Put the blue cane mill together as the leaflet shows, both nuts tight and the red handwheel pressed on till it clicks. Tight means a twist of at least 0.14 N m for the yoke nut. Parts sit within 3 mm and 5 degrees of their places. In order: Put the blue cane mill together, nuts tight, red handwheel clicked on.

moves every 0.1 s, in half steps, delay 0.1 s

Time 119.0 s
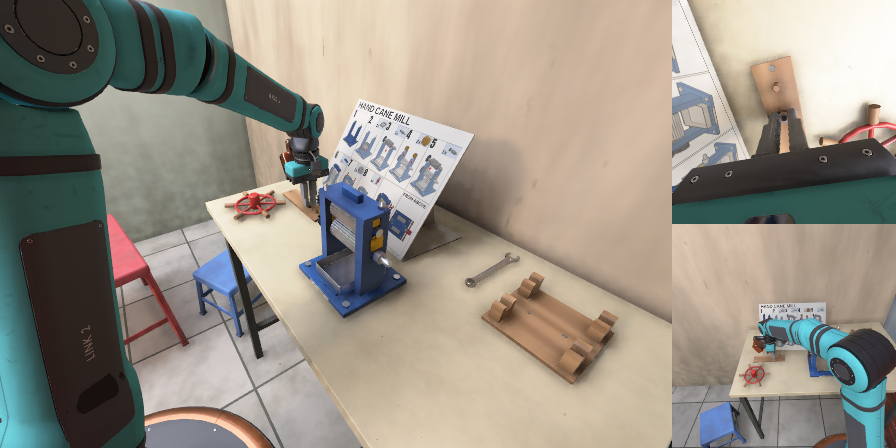C533 R482611439500600500417500444012

R498496499
R498490499
R499480497
R499472497
R499468497
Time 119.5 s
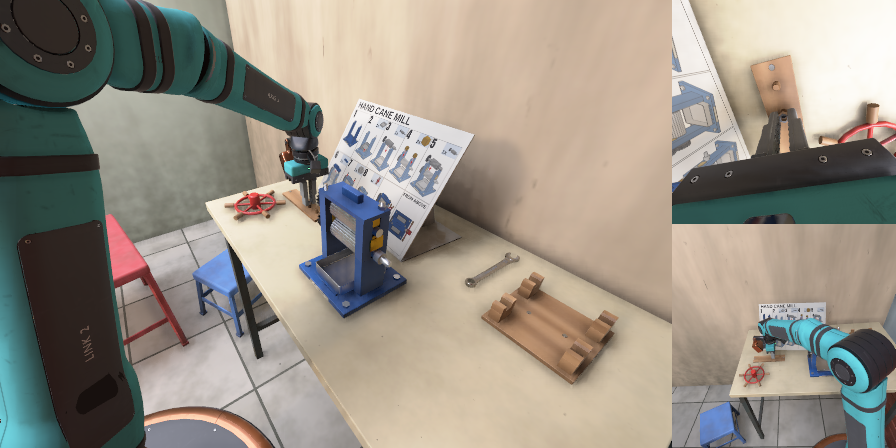C533 R482609439500600500417500444012

R499474497
R501484498
hold
hold
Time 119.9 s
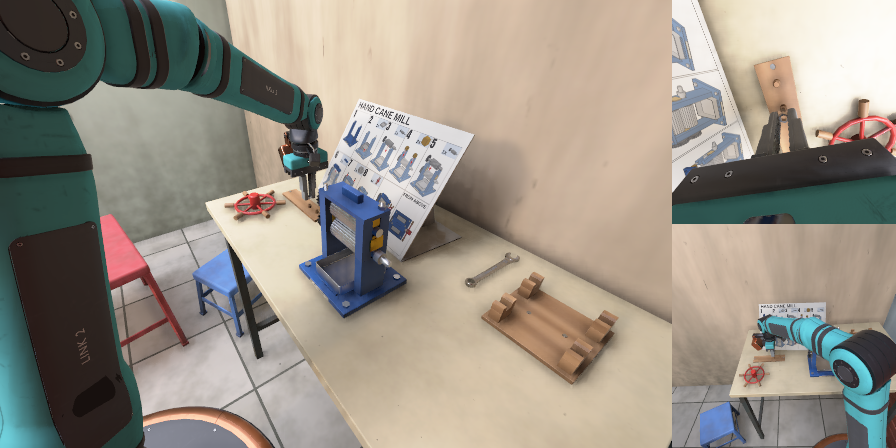C533 R482605438500600500417500444012

hold
R503486485500492500500
R507470471500484500500
R515444443500468500500
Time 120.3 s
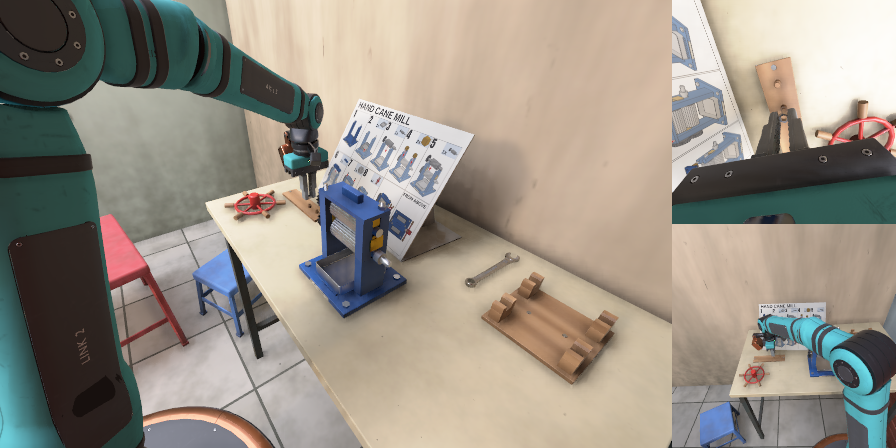C533 R482603437500600500419500441012

R522422419500456500500
R528406402500444500500
R529400395499440501500
R530402391498432501500
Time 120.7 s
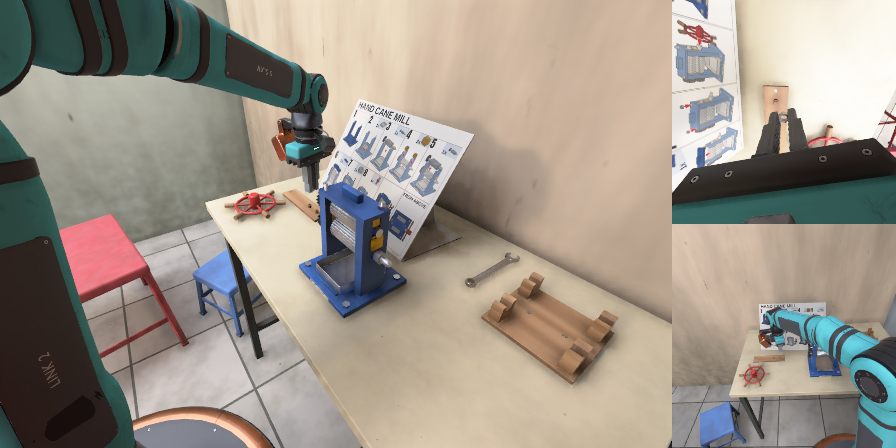C533 R487588421500600501442501419012

R529406389497424500500
R529410385499414498500
R529414380497406499500
R528420377498400499500
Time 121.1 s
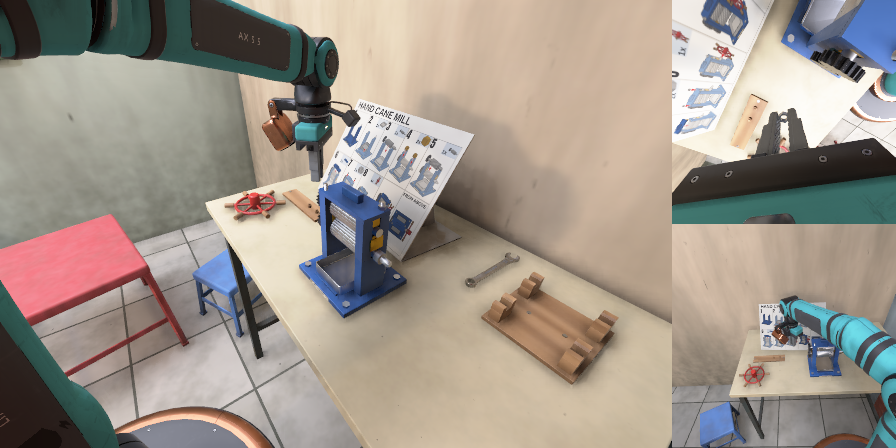C533 R492572401500600501490501401012

R526430377498398500500
R521454385498412500500
R514478401498432500500
R509496437498460499500
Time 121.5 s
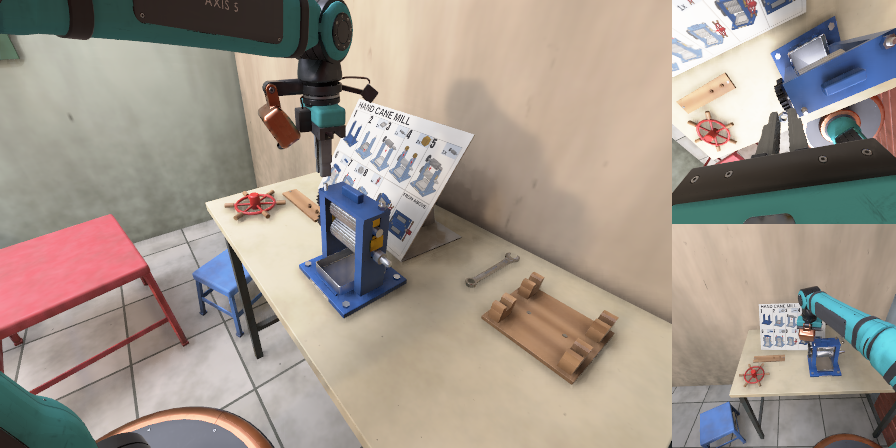C533 R496563378499600501548501412012

R503500470498482499500
hold
hold
hold
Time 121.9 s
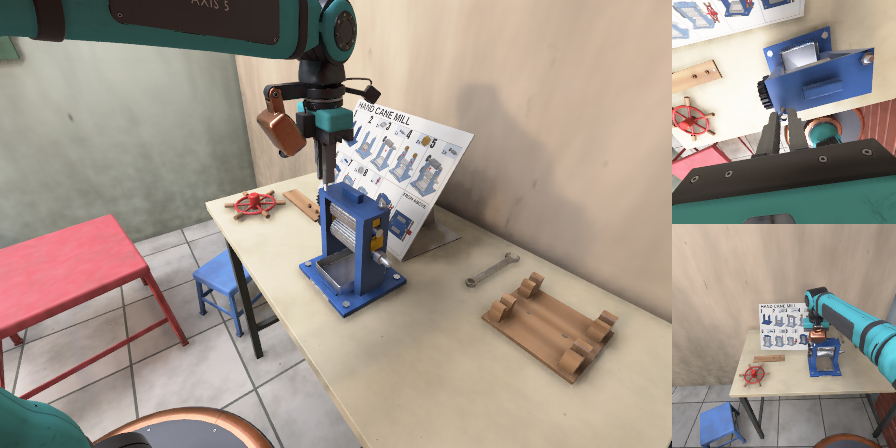C533 R497563377500600500551500414012

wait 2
R498500499
R498504499
R498506499
R498506499
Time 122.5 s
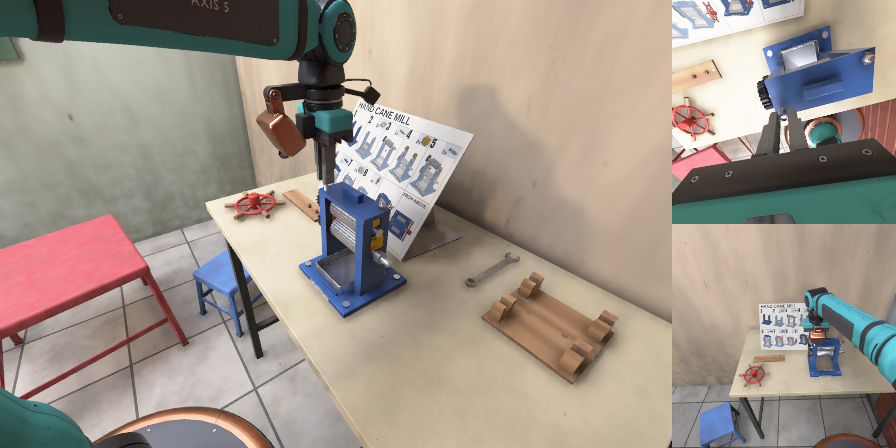C533 R497564377500600500551500414012

R498506499
R498508499
R499510497
R499510497
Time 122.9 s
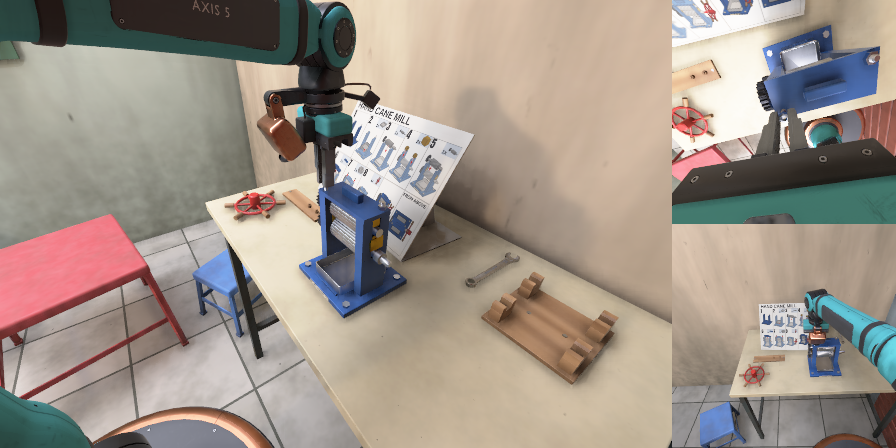C533 R497566377500600500551500414012

R499506497
R498504499
hold
hold
R499500497500524500500
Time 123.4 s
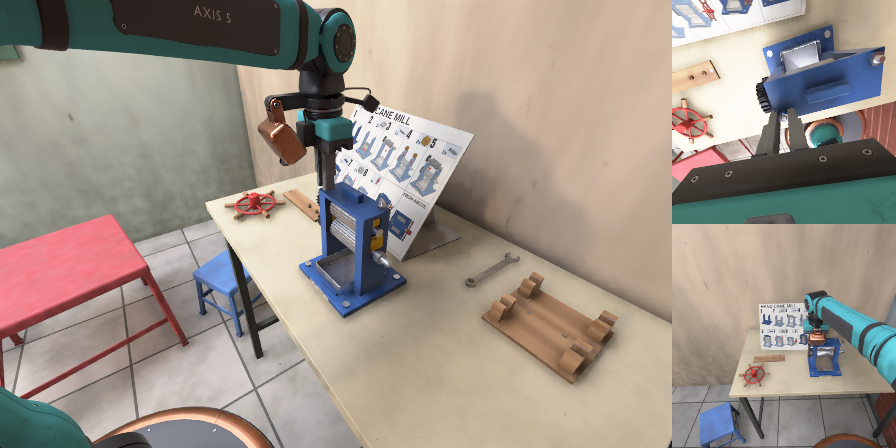C533 R497567377500600500551500414012

R499500497500554500500
R499500497500590500500
R499500497500612500500
R499500498500626500500
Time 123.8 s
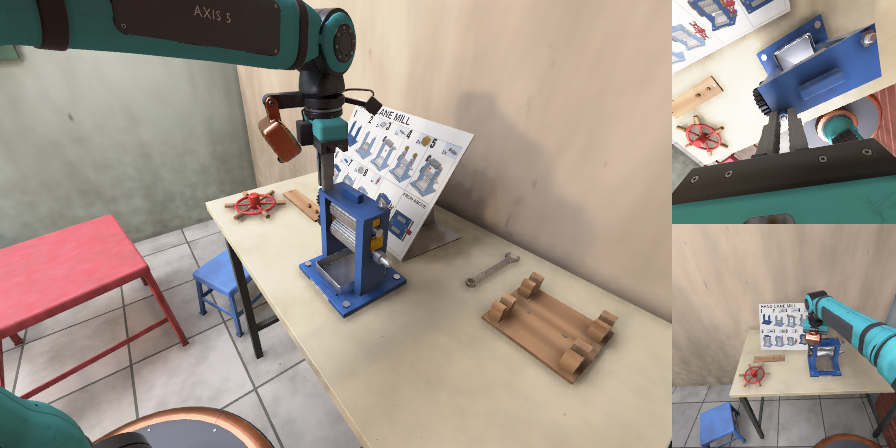C533 R497567377500600500517500401012

R498500498500632500500
R500500498500632500500
R499500498500632500500
R499500498500632500500
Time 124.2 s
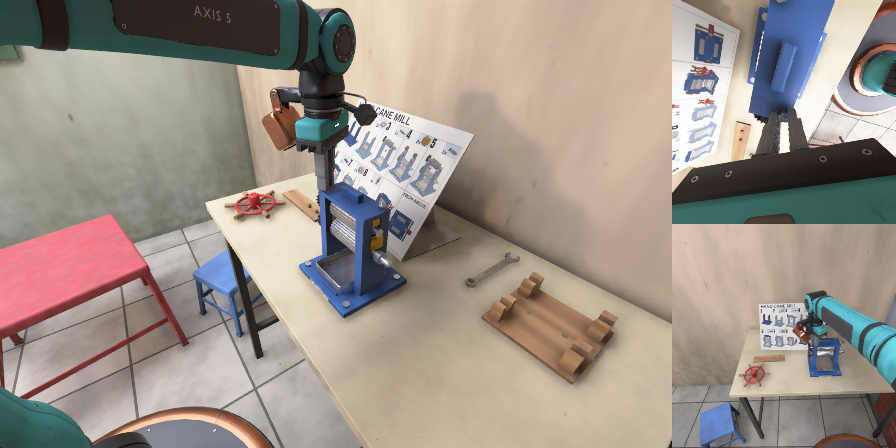C533 R497567377500600500440500420012

R499500499500632500500
R500500497500632500500
R499500497500632500500
R498500498500632500500
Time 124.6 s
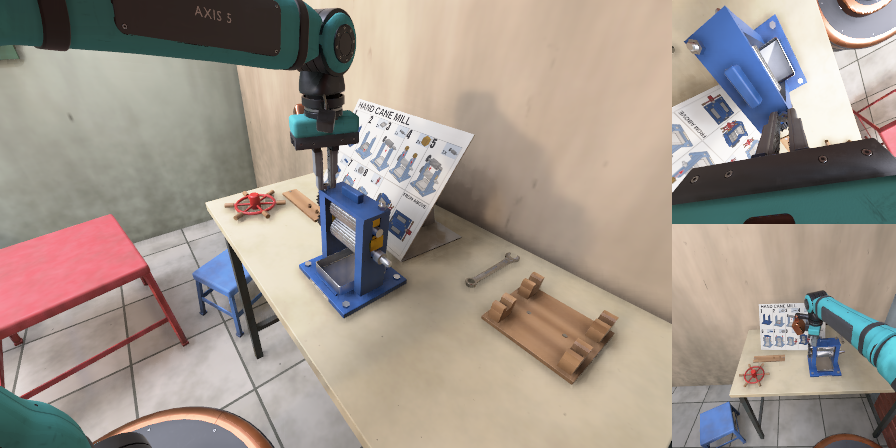C533 R497567377500600500400500490012

R500500498500632500500
R500498498500632500500
R499498498500630500500
R499498498500630500500
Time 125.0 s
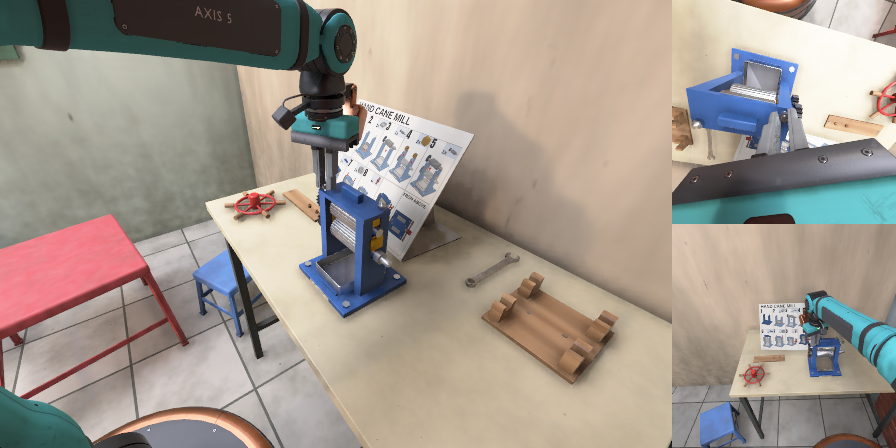C533 R497567377500600500426499567012

R500498497499630499500
R499498497498630499500
R499498497498630499500
R498498498498630500500
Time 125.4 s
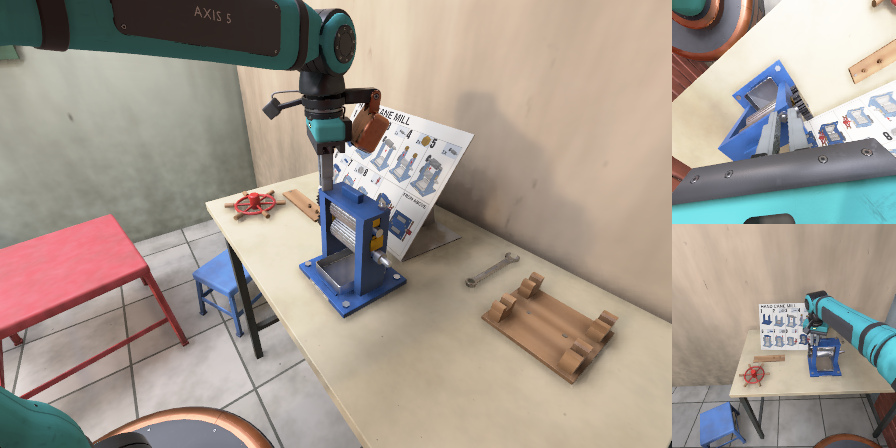C533 R497567377500600500508500600012

R500498498500630500500
R499498498500632500500
R498498496500632500500
R500498497499632498500
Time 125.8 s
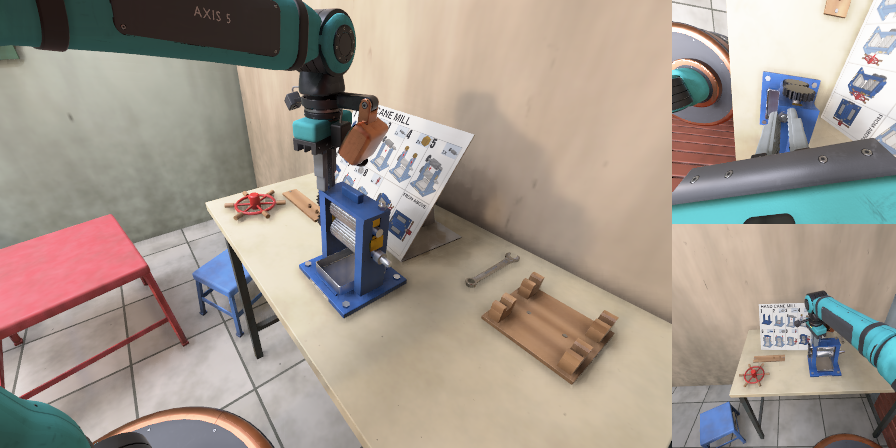C533 R497567377500600500572500569012

R500498497498626499500
R499498497498610499500
R499498498500586500500
R498498498500552500500
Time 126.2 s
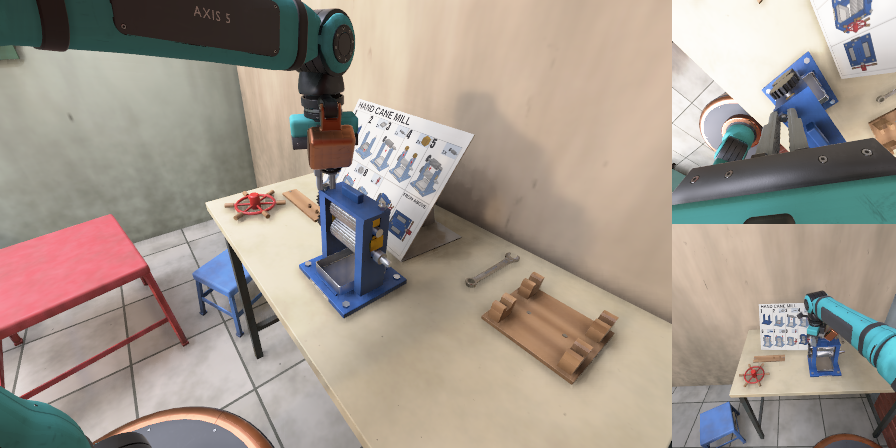C533 R497567377500600499600500501012

R500498498502524500511
hold
hold
R498498498500500500500
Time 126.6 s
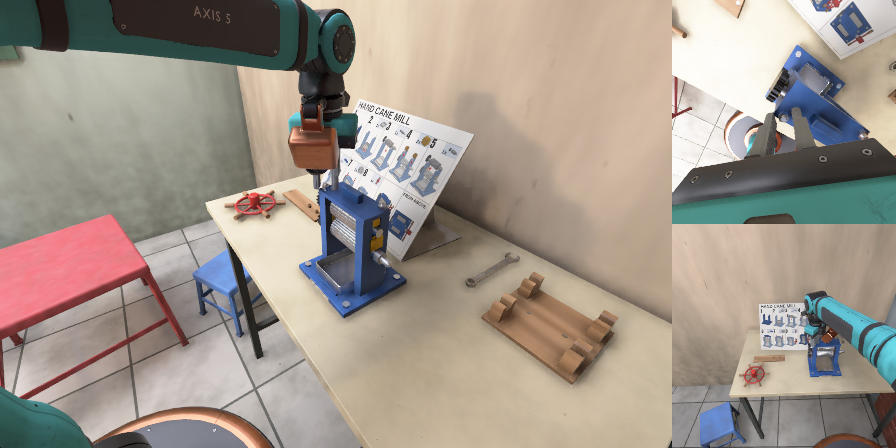C533 R497567377500600500599500484023

R498498498500496500500
R498498498500474500500
R498496498500446500500
R500496500500412500500
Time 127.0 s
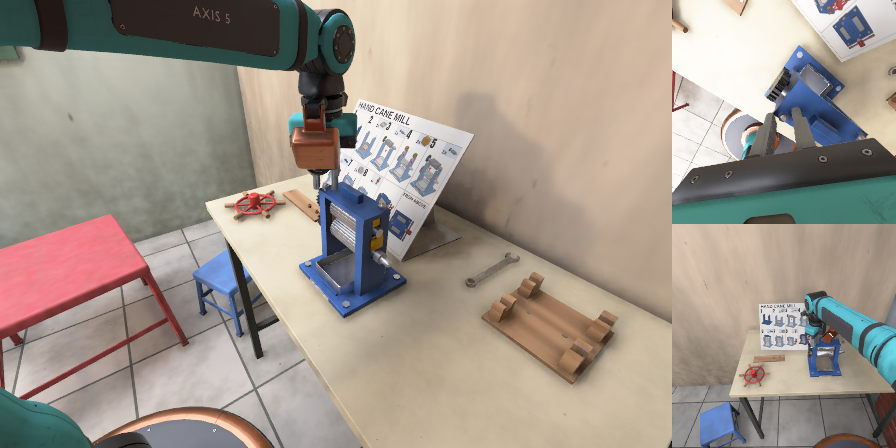C533 R497567377500600500600500505023

R500496500500388500500
R500498500500374500500
R499498497500368500500
R497498498500368500500
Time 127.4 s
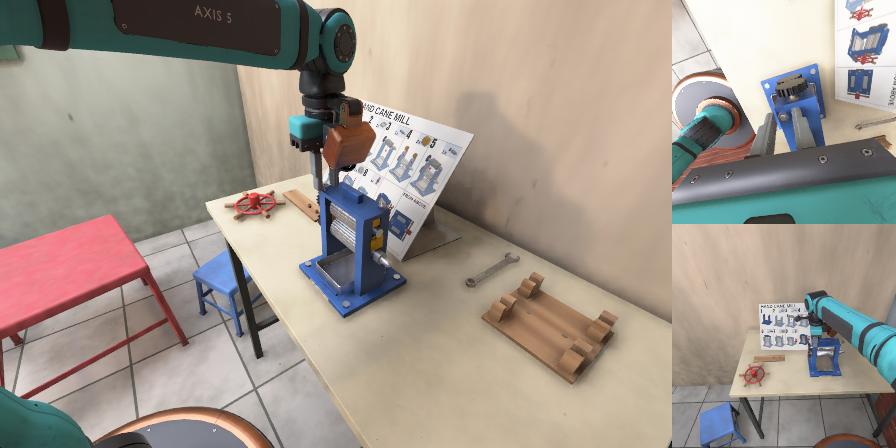C533 R497567377500600500574500567023

R497498497500368500500
R499498498502370499500
R499498498502370499500
R500498498500370500500
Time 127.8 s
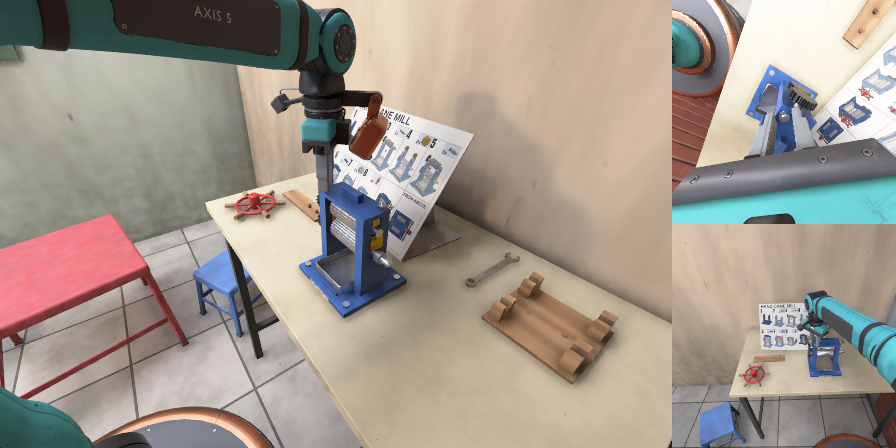C533 R497567377500600500501500600023

R498498498500370500500
R498498500500368500500
R498498499502368501500
R498498499500370500500
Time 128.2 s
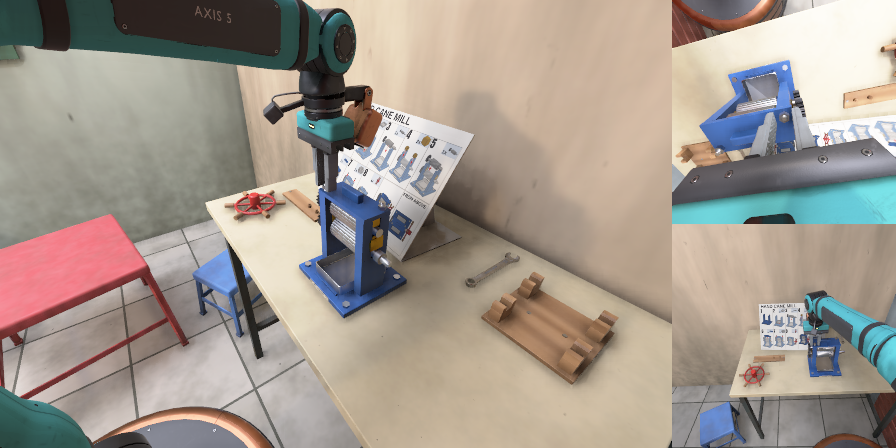C533 R497567377500600500427500569023

R500498497500370500500
R499498498500370500500
R499498498502368499500
R500498498502370500500
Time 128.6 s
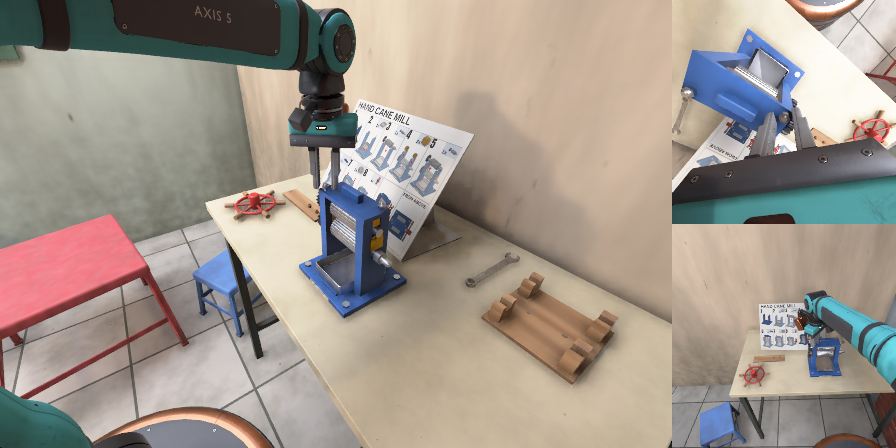C533 R497567377500600500401500483023

R498498498500370500500
R499498498499370502500
R498498499499368502500
R500498500500368500500
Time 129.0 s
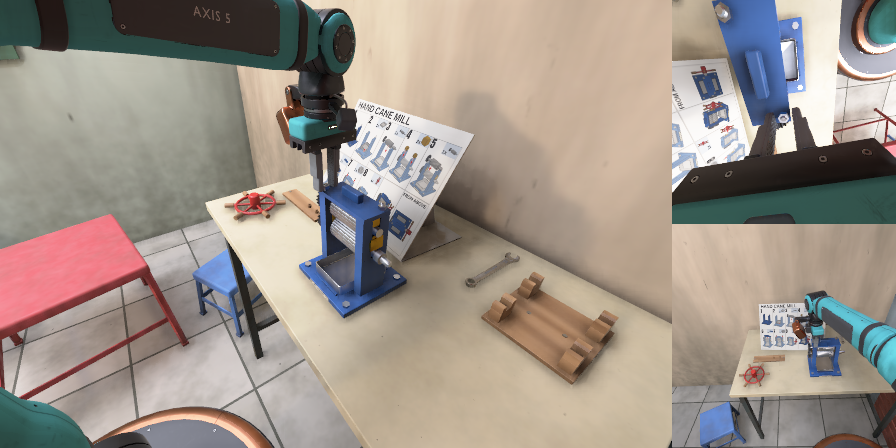C533 R497567377500600500445500416023

R499498498500370500500
R499498498500372500500
R499498498500388500500
R500498498500408500500
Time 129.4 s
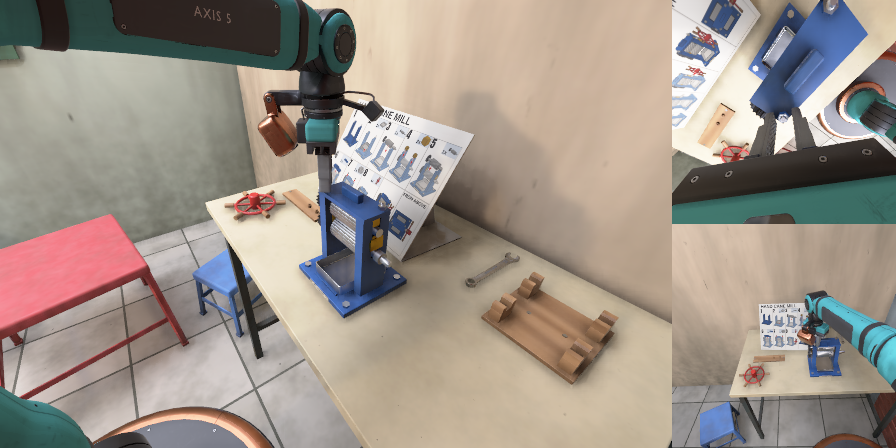C533 R497567377500600500511500401023

R498498500500442500500
hold
hold
hold
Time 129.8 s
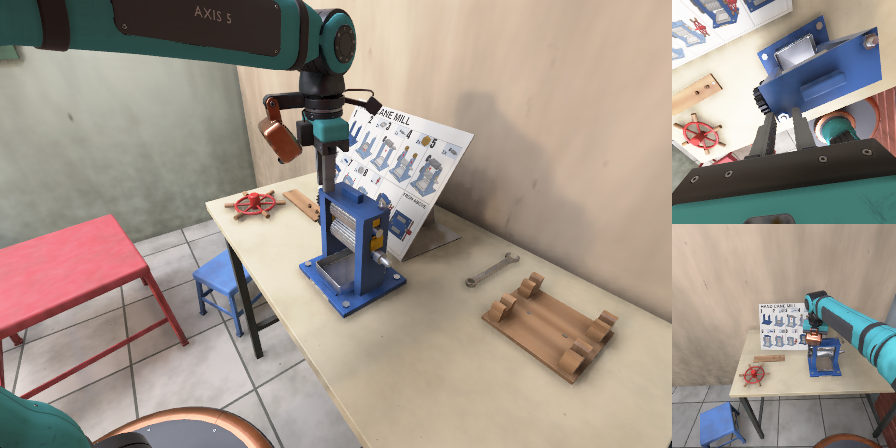C533 R497567377500600500536500407023

R499498497500500500477
hold
hold
hold
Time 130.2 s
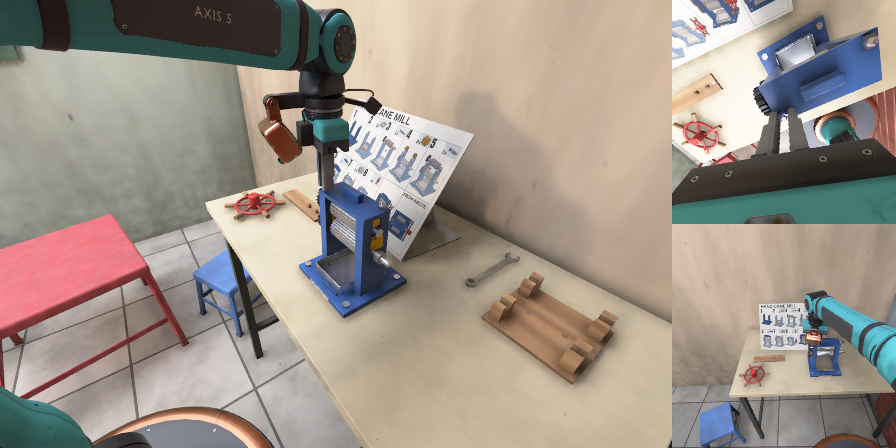C533 R497567377500600500536500407012

R499496497500504500500
R499496497500524500500
R499496497500552500500
R499498497500586500500
R499498498500612500500
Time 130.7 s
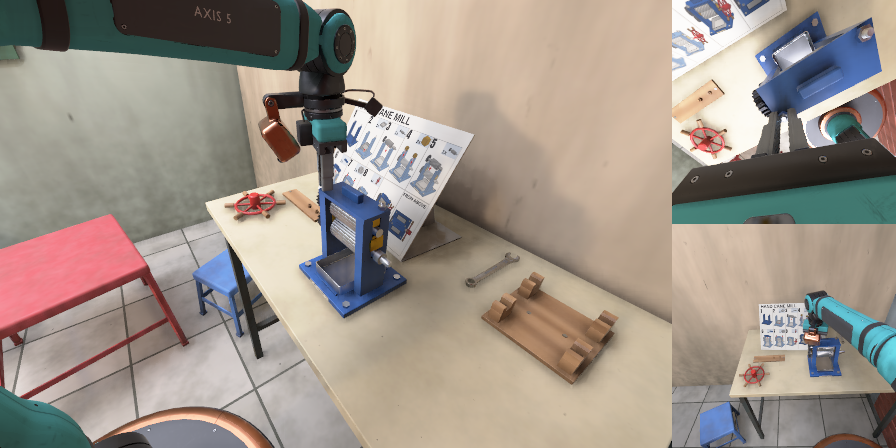C533 R497567377500600500517500401012

R500498498500626500500
R500498498500630500500
R499498498500632500500
R499498498500632500500
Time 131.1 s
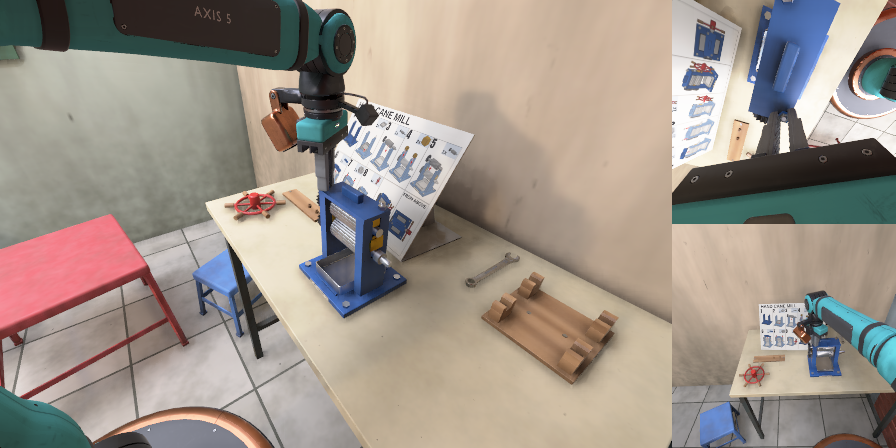C533 R497567377500600500443500418012

R500498497500632500500
R500498497500630500500
R499498497500630500500
R499498498500630500500
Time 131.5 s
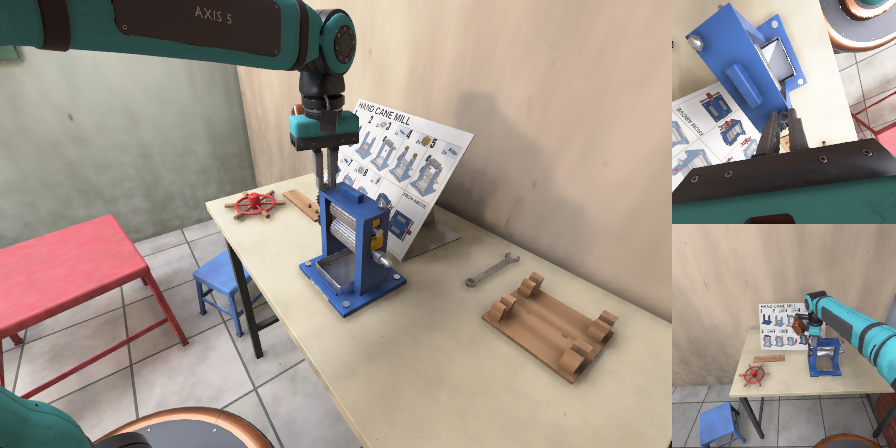C533 R497567377499600500400499496012

R498498498500632500500
R499498496500632500500
R499498496499632498500
R498498497499630498500
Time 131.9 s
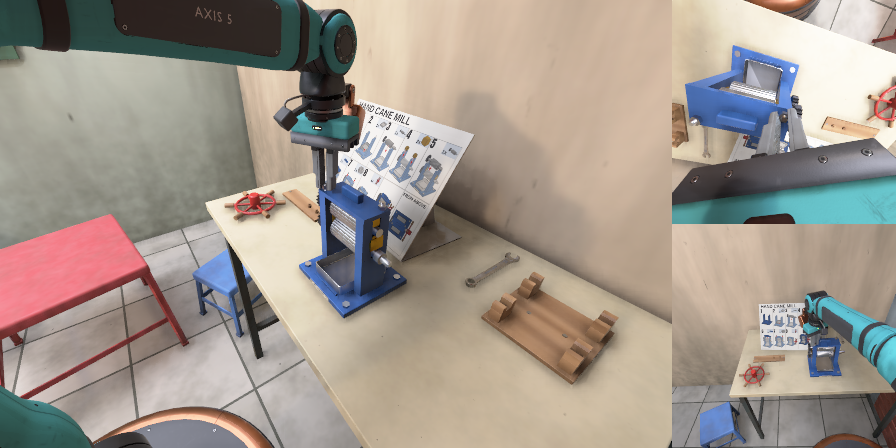C533 R497567377500600501430499571012

R500498497499630499500
R499498497500630500500
R499498497500632500500
R498498498500632500500
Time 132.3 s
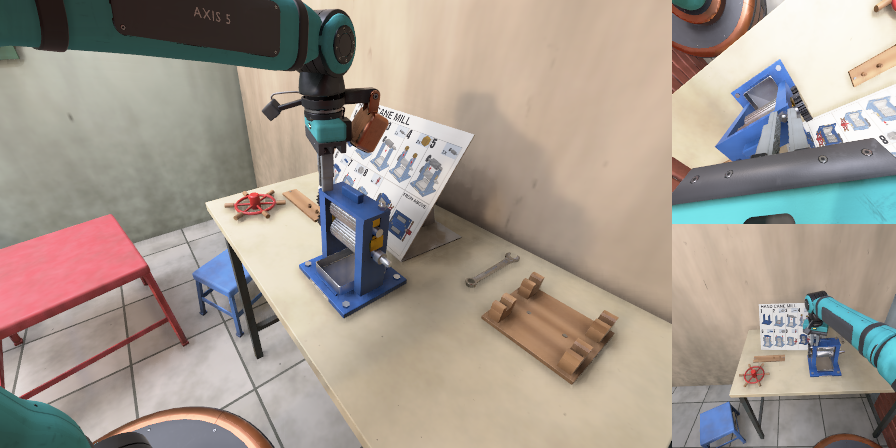C533 R497567377500600501494499600012

R498498498498630500500
R500498498498630500500
R499498498498630501500
R499498498500632500500
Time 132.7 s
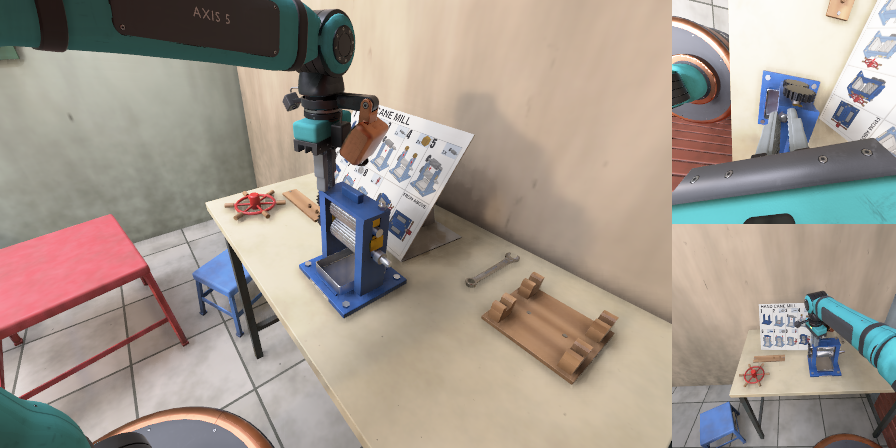C533 R497567377500600500576500565012

R498498499500630500500
R499498497500616500500
R499498498500594500500
R498496498500560500500
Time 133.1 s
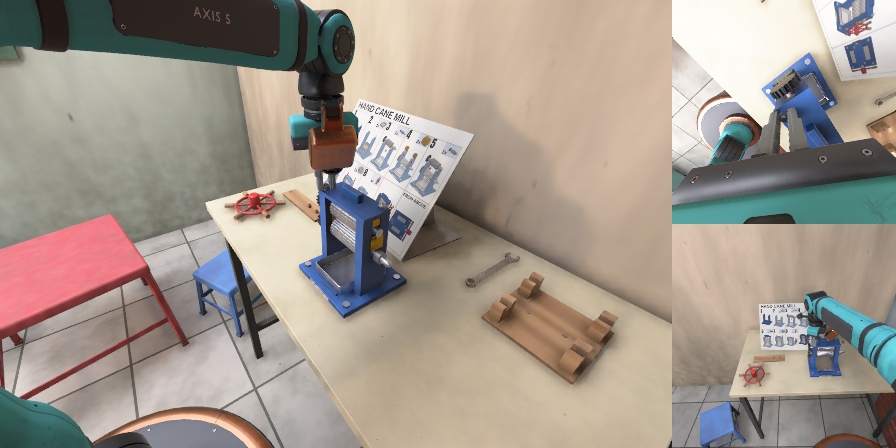C533 R497567377500600500600500497012

R500496498500530500511
hold
hold
hold
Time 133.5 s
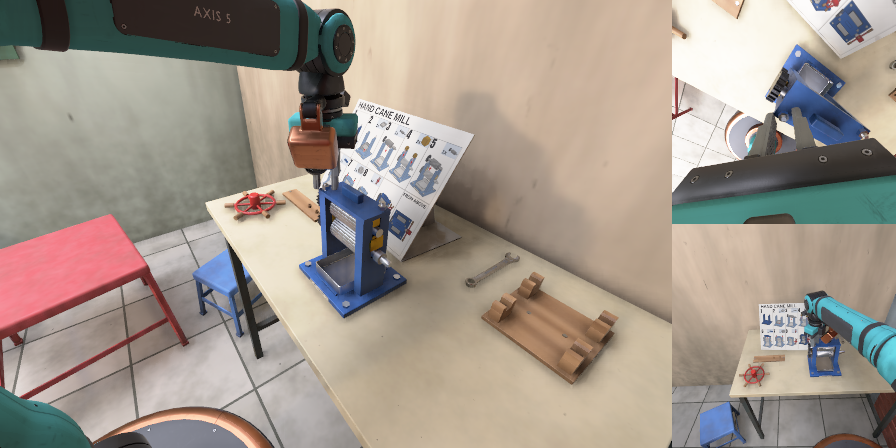C533 R497567377500600500599500483023

R498500498500496500500
R498498498500478500500
R498498498500452500500
R498498498500418500500
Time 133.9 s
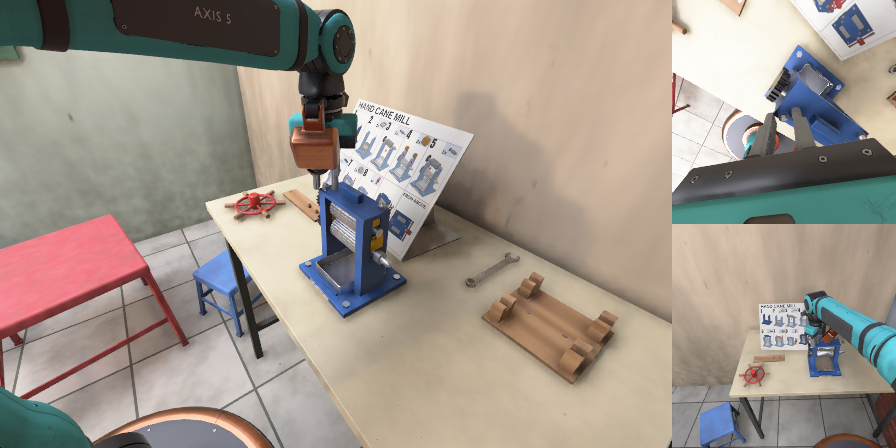C533 R497567377500600500600500496023

R498498498500390500500
R500498498500376500500
R501498498500370500500
R498498499500370500500
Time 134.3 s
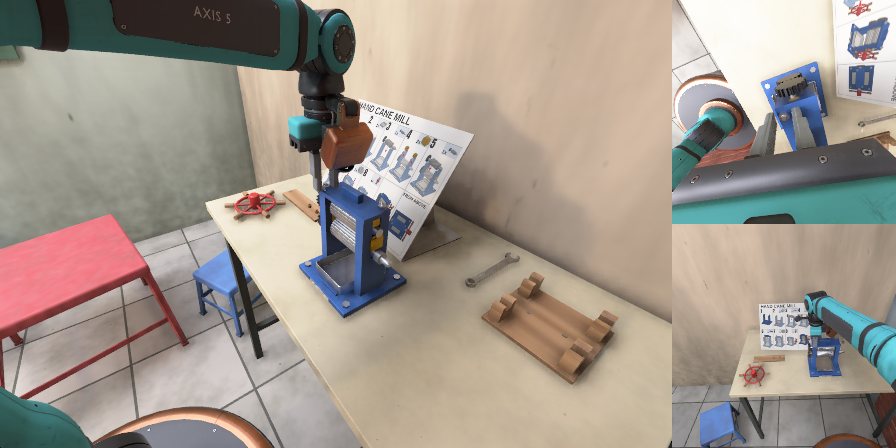C533 R497567377500600500570500571023

R498498499500368500500
R497498500500370500500
R499498498500370500500
R498498499502370499500
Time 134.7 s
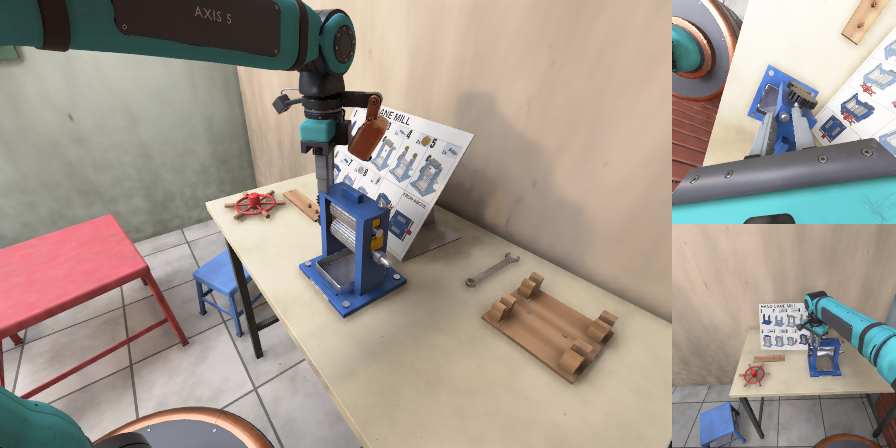C533 R497567377500600500496500600023

R500498498502368500500
R498498498502368500500
R499498497500370500500
R498498499500370500500
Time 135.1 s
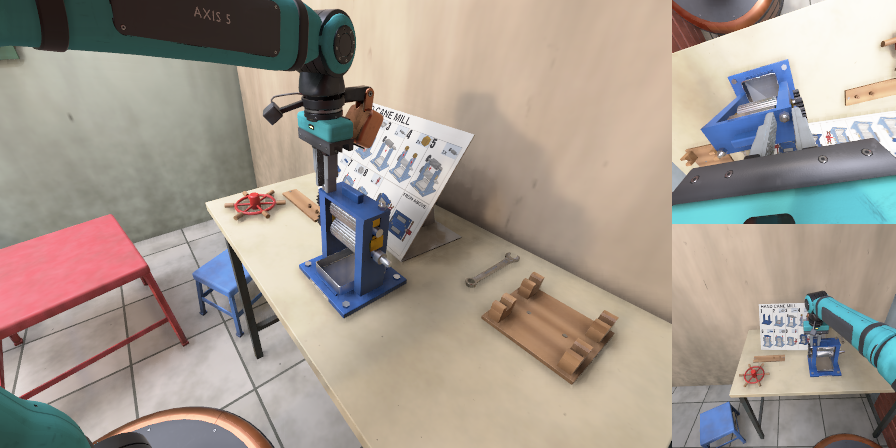C533 R497567377500600500431500572023

R499498499500370500500
R499498498500368500500
R499498498500368500500
R500498498500370500500
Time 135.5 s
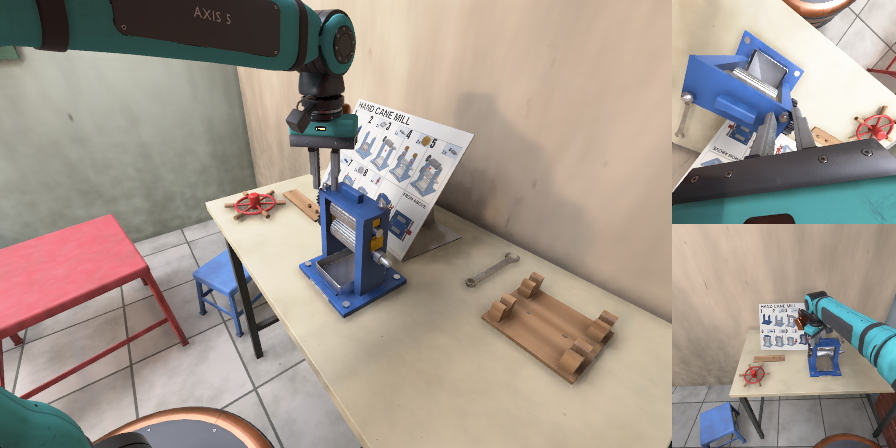C533 R497567377500600500400500498023

R500498500500370500500
R498498500500370500500
R498498499500368500500
R500498497499370502500
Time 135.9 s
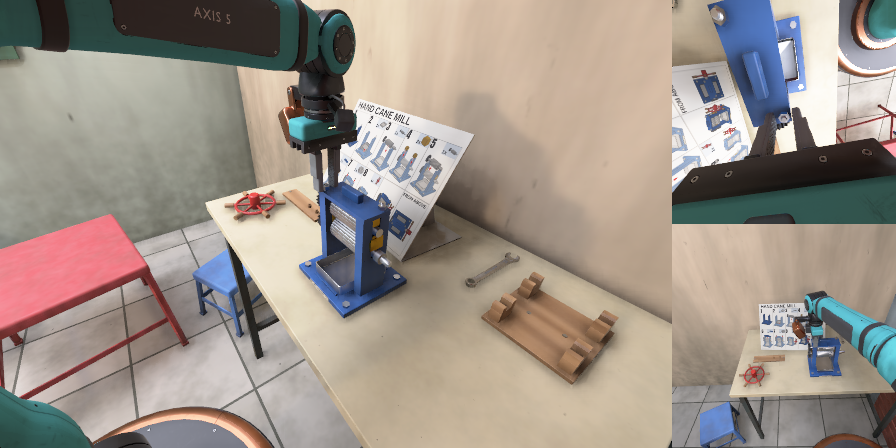C533 R497567377500600500434500425023

R500498497499370501500
R499498498500370500500
R497498499500382500500
R498496498500402500500
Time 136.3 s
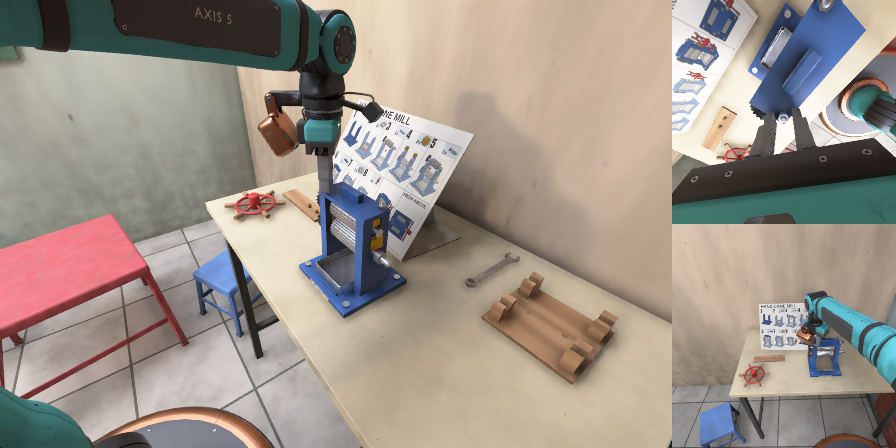C533 R497567377500600500516500401023

R500498500500436500500
hold
hold
hold
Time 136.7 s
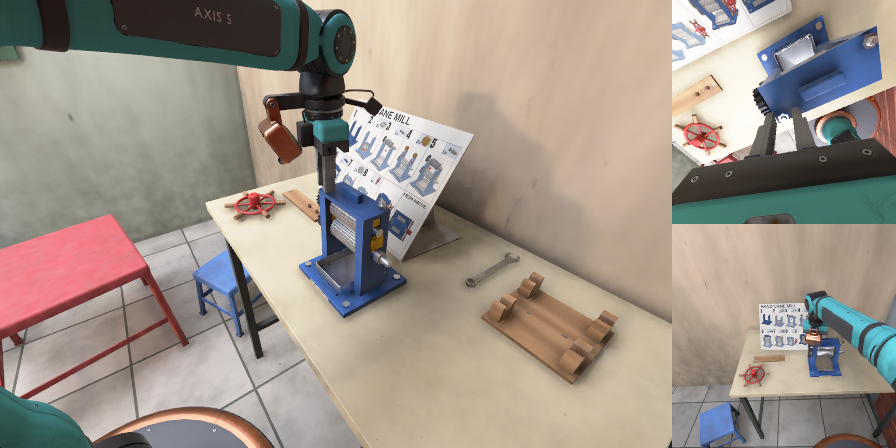C533 R497567377500600500535500406023

R499498497500500500477
hold
hold
hold
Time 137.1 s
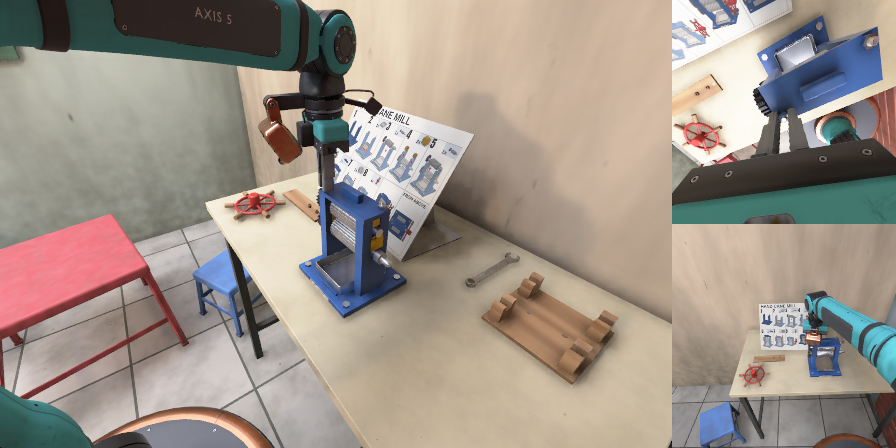C533 R497567377500600500536500407012

hold
R499496497498520499500
R499496497500546500500
R499498497500580500500
R499498498500606500500
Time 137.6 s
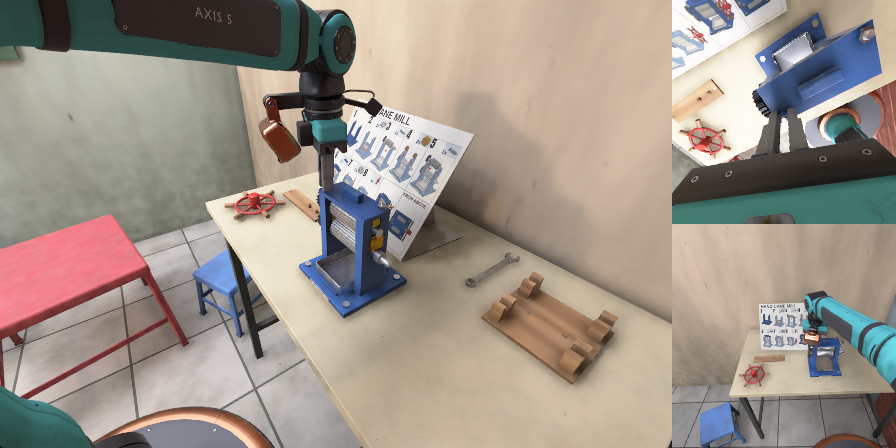C533 R497567377500600500519500402012

R498498498500622500500
R498498498500630500500
R498498499500630500500
R499498498500630500500
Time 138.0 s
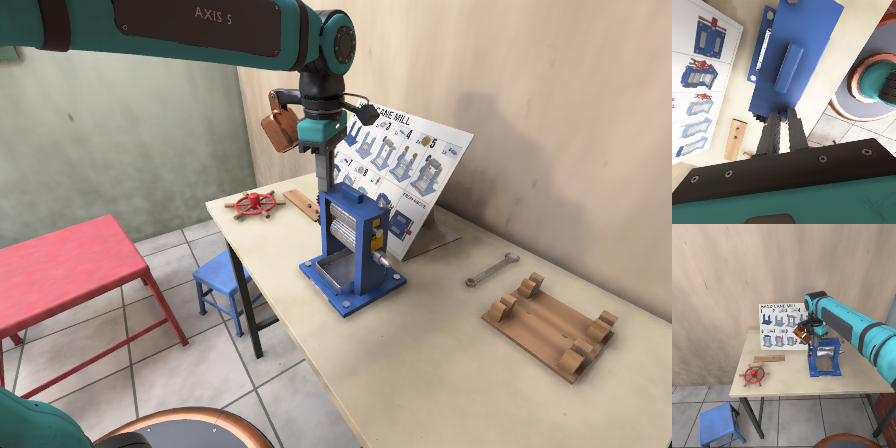C533 R497567377500600500446500416012

R499498498500630500500
R498498499500632500500
R499498497500632500500
R499498498501630498500
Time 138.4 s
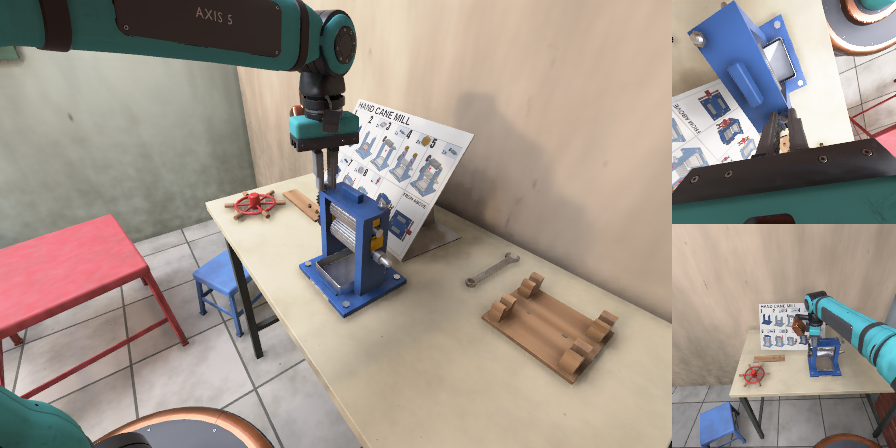C533 R497567377499600500400499493012

R498498498500630498500
R500498498500630498500
R499498498500632500500
R499498498500630500500
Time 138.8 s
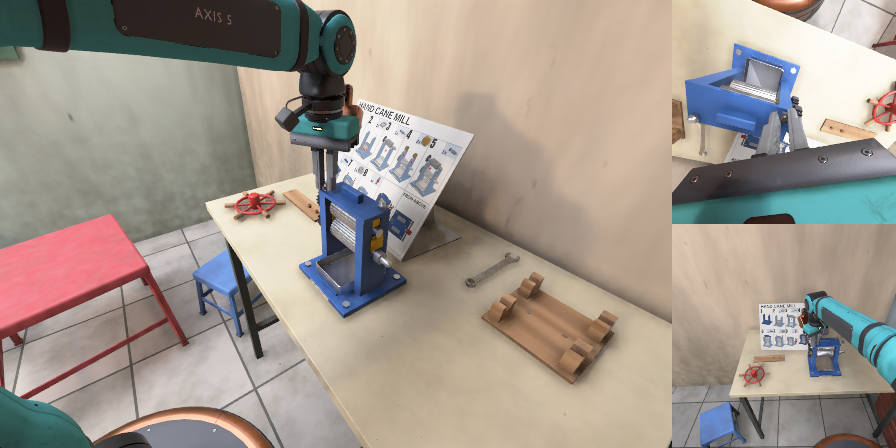C533 R497567377500600500420500560012

R499498499500630500500
R500498497498630499500
R499498497498632499500
R500498498498632500500
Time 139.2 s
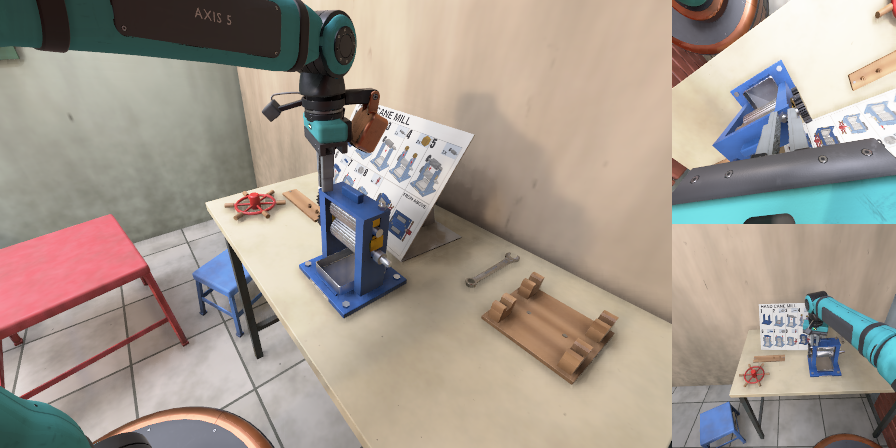C533 R497567377500600500490500599012

R500498498500630500500
R500498498500630500500
R499498498499630498500
R500498497497630500500
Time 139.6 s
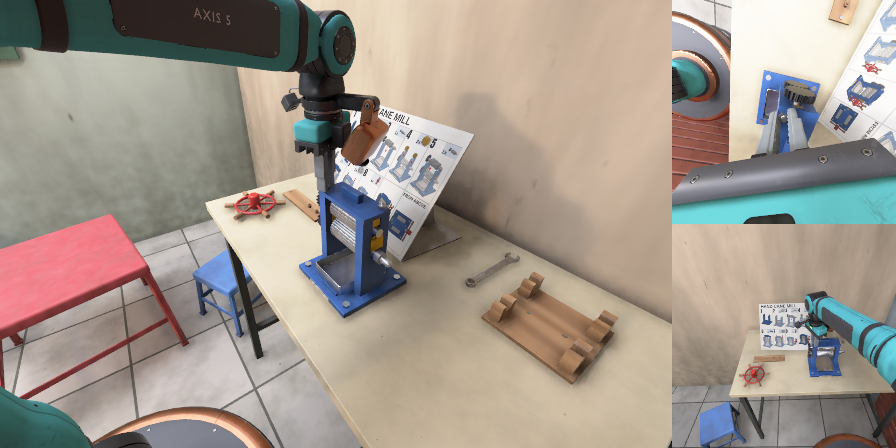C533 R497567377500600501566499575012

R500498497499630501500
R499498497500618500500
R499498497500600500500
R499498496500568500500
